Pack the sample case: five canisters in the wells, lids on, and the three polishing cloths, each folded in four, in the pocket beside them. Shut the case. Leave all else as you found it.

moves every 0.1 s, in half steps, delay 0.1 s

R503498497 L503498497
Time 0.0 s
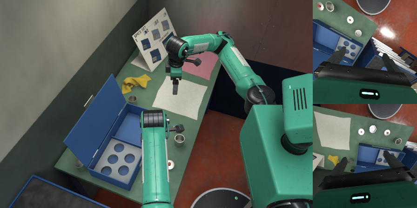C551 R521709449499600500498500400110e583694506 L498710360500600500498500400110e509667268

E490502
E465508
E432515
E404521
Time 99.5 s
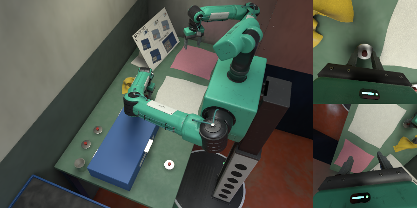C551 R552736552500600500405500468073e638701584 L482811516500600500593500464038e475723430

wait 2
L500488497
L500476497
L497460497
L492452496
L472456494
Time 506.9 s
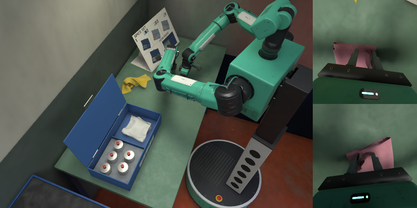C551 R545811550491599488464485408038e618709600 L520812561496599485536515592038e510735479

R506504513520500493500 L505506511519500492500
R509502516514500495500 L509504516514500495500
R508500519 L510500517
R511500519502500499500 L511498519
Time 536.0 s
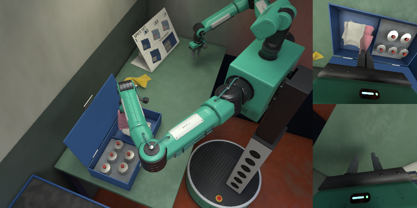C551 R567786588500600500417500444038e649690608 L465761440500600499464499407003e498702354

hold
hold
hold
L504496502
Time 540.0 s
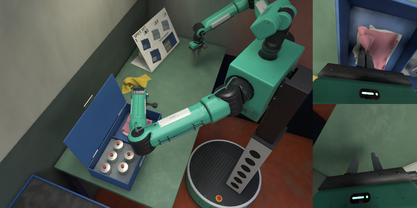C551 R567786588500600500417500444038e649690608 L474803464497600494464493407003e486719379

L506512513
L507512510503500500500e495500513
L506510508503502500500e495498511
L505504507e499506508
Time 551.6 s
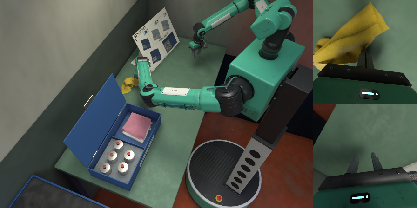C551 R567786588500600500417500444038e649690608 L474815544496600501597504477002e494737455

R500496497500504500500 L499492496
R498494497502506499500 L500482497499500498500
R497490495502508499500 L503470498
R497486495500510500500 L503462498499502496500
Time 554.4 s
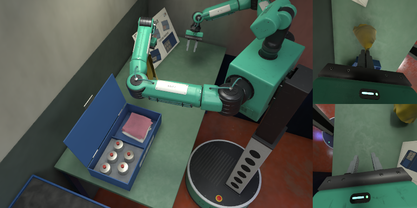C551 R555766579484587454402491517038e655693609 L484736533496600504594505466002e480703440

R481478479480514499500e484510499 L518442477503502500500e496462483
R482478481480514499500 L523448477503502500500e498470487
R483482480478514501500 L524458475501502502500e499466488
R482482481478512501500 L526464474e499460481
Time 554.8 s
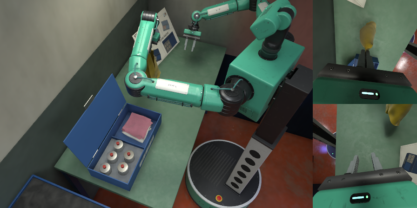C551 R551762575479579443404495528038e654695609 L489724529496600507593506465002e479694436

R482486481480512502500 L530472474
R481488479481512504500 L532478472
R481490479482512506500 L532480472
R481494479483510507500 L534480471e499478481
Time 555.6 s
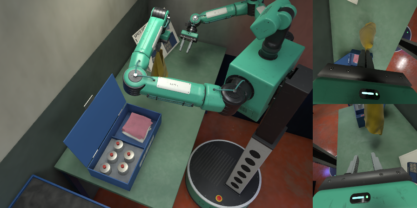C551 R542759567465560428410500543038e653704609 L501715518495600507593507464002e479682428

R488498486491506504500 L524484478
R490498490493504505500 L517488483
L512494489
R499498496498502501500 L507496493
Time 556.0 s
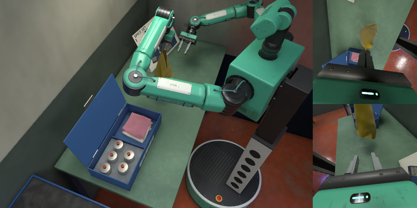C551 R539759565458551425412500548038e653708609 L507711513495600507593507464002e479681425

hold
hold
hold
hold
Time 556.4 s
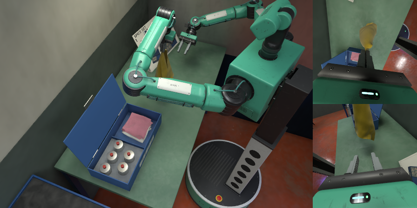C551 R539759564457550425413500549038e654708609 L508711513495600507593507464002e479680425

hold
hold
hold
hold
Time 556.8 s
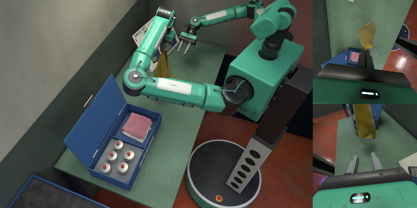C551 R539759564457550425413500549038e654708609 L508711513495600507593507464002e479680425

hold
hold
hold
hold
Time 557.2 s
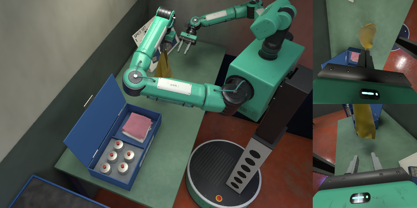C551 R539759564457550425413500549038e654708609 L508711513495600507593507464002e479680425

hold
hold
hold
hold
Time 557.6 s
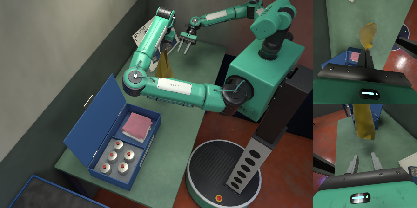C551 R539759564457550425413500549038e654708609 L508711513495600507593507464002e479680425

hold
hold
hold
hold
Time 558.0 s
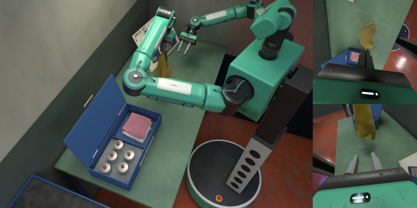C551 R539759564457550425413500549038e654708609 L508711513495600507593507464002e479680425

hold
hold
hold
hold
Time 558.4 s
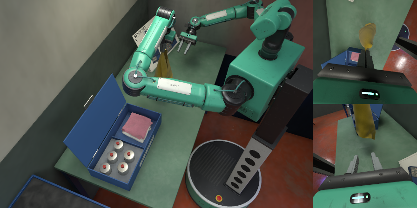C551 R539759564457550425413500549038e654708609 L508711513495600507593507464002e479680425

L502498499501498502500
L502498499501492502500
R501498494 L502498499500486500500
R501498494500502500500 L502498496500482500500
R500498493 L502498496500474500500
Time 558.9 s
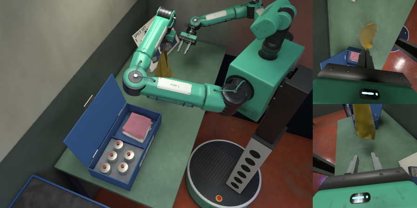C551 R539759564457550425413500549038e654708609 L508711513494600507595507470002e479680425

R500496493500502500500 L502498496500470500500
R499496491500502500500 L502496499500466500500
R499496491498504501500 L502496499501464502500
R497498490 L502496496501464502500
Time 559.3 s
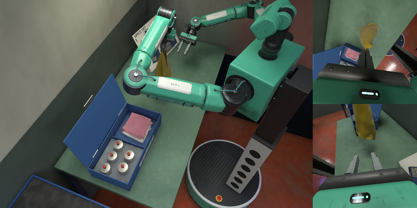C551 R538759563456550425414500551038e654708609 L508711513493600505599507491002e479679426

R499498491500502500500 L502498496500466500500
R499496491500504500500 L503498498500464500500e504476499
R499496491 L503498498500464500500e508462497
R500496490500502500500 L503496498500464500500
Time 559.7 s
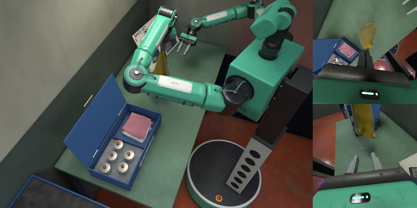C551 R537758562454549426415500553038e654708609 L508711513492600503598507519002e480676426

R499498488500502500500 L502496496500464500500
R497498490500504500500 L500496497501466502500
R497498492500504500500 L500498497501466502500
R499496491 L503498498500464500500
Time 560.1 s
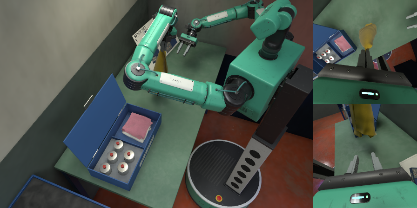C551 R537758560452549427416500555038e654708609 L508710513491600501589507544002e481672426

R500496490501502502500 L505496497500464500500
R497496490500504503500 L502496496500464500500
R497498490498504501500 L502498496500464500500
R495498486500504500500 L503498498500464500500e505488507
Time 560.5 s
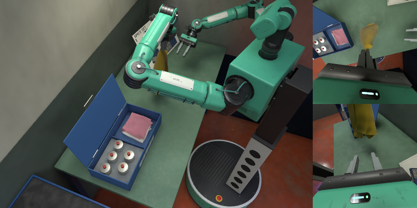C551 R536758558451549428417499556038e654708609 L508710513491600499576507564002e482671427

R494496485500504500500 L503498498500464500500
R493494480500506500500 L502496496501464502500
R493496480498506501500 L502496496501464502500
R491496480498506501500 L502498496500466500500
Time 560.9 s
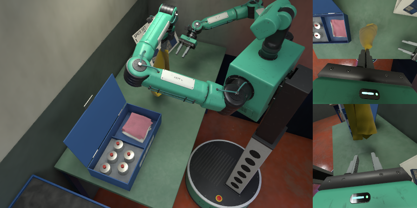C551 R535757556448548429419500559038e654707609 L509710513492600497556507583002e482668428

R489496478500506500500 L503498498500466500500
R489494478500506500500 L503498498500464500500
R489494478498506501500 L502496496500464500500
R491496477500506503500e484496499 L502496496500464500500
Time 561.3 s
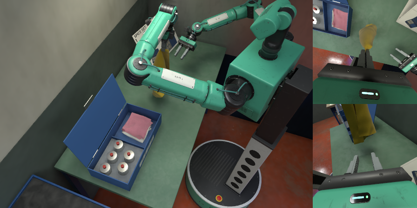C551 R533757552445548431422500563038e652707609 L509710512493600495532507594002e483667428

R491496477501506502500e482494498 L503496498500464500500
R489494478500506500500e482496498 L503498498500464500500
R491496480498506501500e482494498 L502498496501464502500
R491496480498506501500e484494499 L500498497501464502500
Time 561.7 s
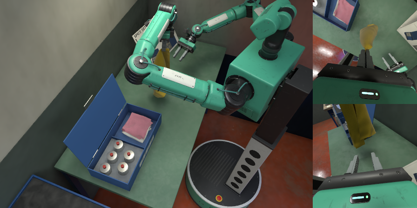C551 R530756547442547434425499566038e649705608 L509709512495600493505507600002e483666429

R491494477498506501500 L502496496500464500500
R491496477500506500500 L503496498500464500500
R489496478500506500500 L503498498500466500500
R489494478500506503500 L503498498500466500500
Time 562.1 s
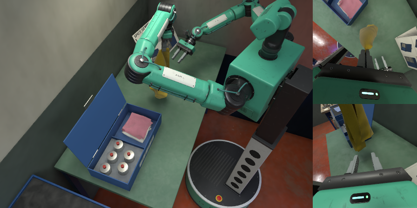C551 R528756543439546436428500569038e646703608 L509709512496600492478507597002e484664428

R492496479500504503500 L503498498500464500500
R492496479500504500500 L503496498500464500500
R491496480500506500500 L503496498500464500500
R491494480498506501500 L500496497500466500500e504488499
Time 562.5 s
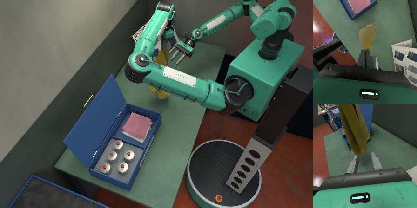C551 R525755538436545438430499572038e642701608 L510709512499600491452507588002e484663428

R491494480498506501500 L500498497500468500500
R494496485 L503498498501472502500
R495496486500502500500 L503498498501478502500
R497498490500502500500 L503498498500484500500
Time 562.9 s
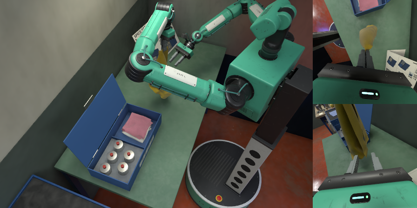C551 R523754534433544440434500575038e638698607 L510709512501600491431507572002e485661427

R500498493 L502498499500490500500
hold
L502498499500498500500
hold
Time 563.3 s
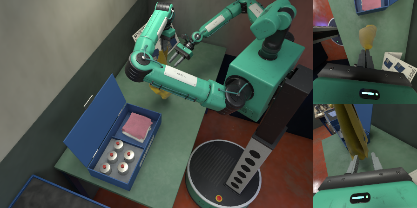C551 R522754533432544441434500575038e637696607 L510709512502600492425507566002e485661427

hold
hold
L503498498
hold
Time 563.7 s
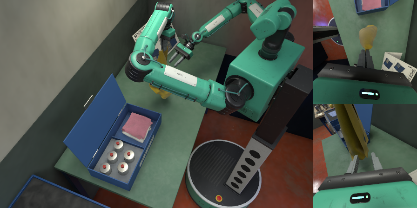C551 R522754533432544441434500575038e637696607 L510709512502600491424507565002e485661427

hold
hold
hold
hold
hold
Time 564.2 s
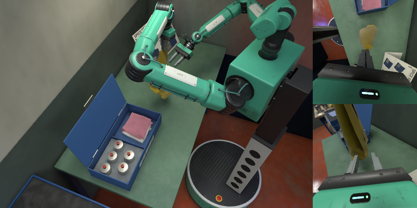C551 R522754533432544441434500575038e637696607 L510709512502600491425507565002e485661427

hold
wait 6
R499506496500504503490
R498514494496506505500
R497522490494506509500
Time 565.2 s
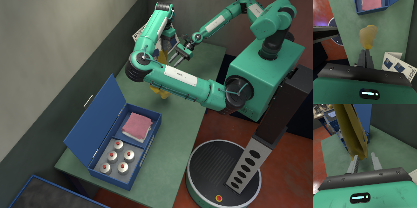C551 R522755532431543442436500577028e637697607 L510709512502600491425507565002e485661427

R496528488493508510500
R496532488491508511500
R495530486491508511500
R495528486493508510500 L503500498
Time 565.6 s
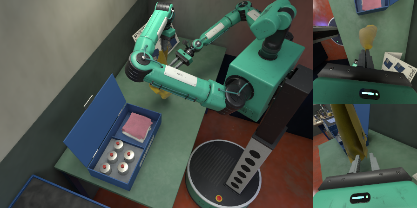C551 R521762530425534443440500580028e638710606 L510709512502600491425507565002e485661427

R492522486494506509500
R490514485
R485508486500502503500
R482504486
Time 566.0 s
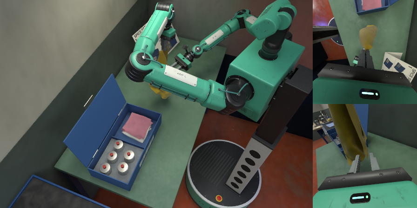C551 R518766528421528445443500582028e639723604 L510709512502600491425507565002e485661427

R484504484
R485504486
R486504488
R486504488
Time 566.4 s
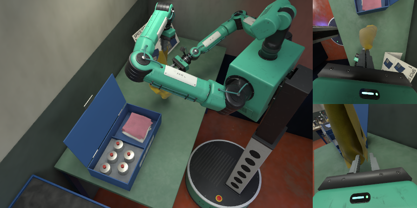C551 R514768525421528445443500582028e634724603 L510709512502600491425507565002e485661427

R485504486
R485504486
R485504489
R487502489
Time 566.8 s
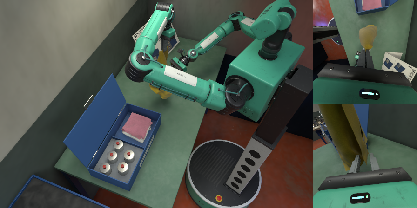C551 R511769523421528445443500582028e630724601 L510709512502600491425507565002e485661427

R493500490
hold
R502498499
hold
hold
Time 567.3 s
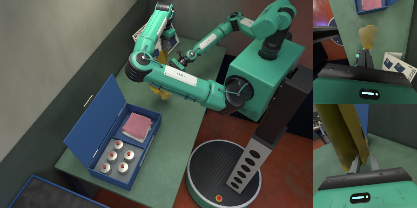C551 R509769521421528445443500582028e627725600 L510709512502600491425507565002e485661427

hold
hold
hold
hold
R503498500
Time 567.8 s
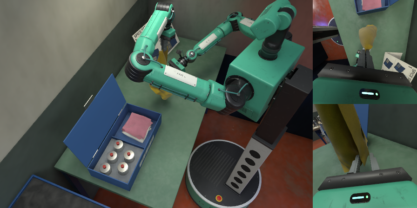C551 R509769521421528445443500582028e627725600 L510709512502600491425507565002e485661427

hold
R502498499
hold
R502498499500500500491
hold
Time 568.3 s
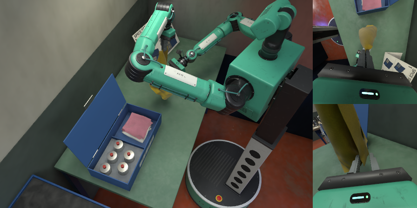C551 R509770521421528445443500582027e627725600 L510709512502600491425507565002e485661427

R502498499500500500491
hold
R503498498500500500496
hold
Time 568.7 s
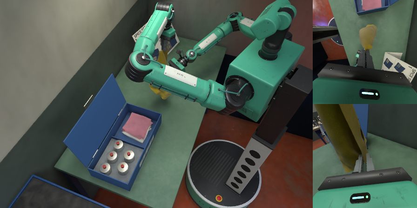C551 R509770521421528445443500582010e627725600 L510709512502600491425507565002e485661427

R502496499500500500497
hold
hold
hold
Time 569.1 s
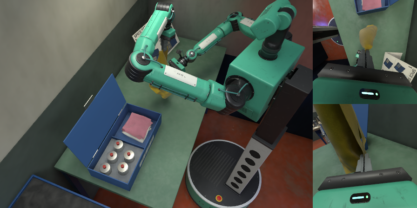C551 R509769521421528445443500582002e627725600 L510709512502600491425507565002e485661427

hold
hold
hold
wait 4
R503498500 L502498499500504500500
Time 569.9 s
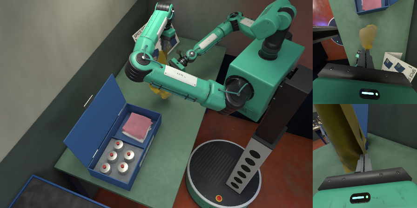C551 R509769521421528445443500582002e627725600 L510709512502600491425507565002e485661427

R504496502502498499500 L502500499500508500500
R506496505503496498500 L500502497502516499500
R507494510504496495500 L500504497502524499500
R509492513504494495500 L500506497503528500500
